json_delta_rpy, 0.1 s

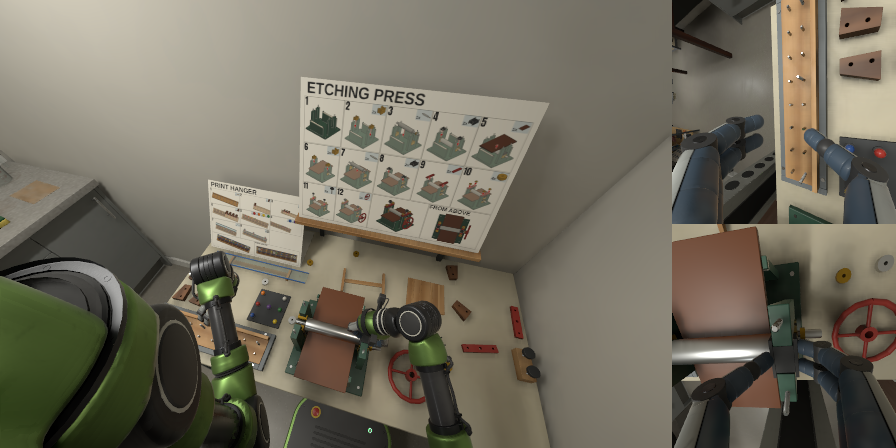R 328 -9 1027, 1 10 -99, 0 -99 -10, 23, tips 0 -19 144, 12 20 147, -12 20 147. L 279 448 1017, -47 28 -84, 85 -11 -51, 43, tips 0 31 145, 12 -30 146, -12 -30 146. Base. Camera 106 21 1776, 62 17 -77, 26 -97 0

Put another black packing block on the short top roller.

{"right": {"position": {"x": -0.1, "y": 0.1, "z": -0.4}, "rotation": {"roll": 0.0, "pitch": 0.1, "yaw": -0.5}, "grip": 0.06, "thumb": {"thumb_x": 0.0, "thumb_y": -13.2, "thumb_z": 8.0}, "index": {"index_x": 0.0, "index_y": 12.8, "index_z": 7.0}, "middle": {"middle_x": 0.0, "middle_y": 13.8, "middle_z": 7.9}}, "left": {"grip": 0.35}}
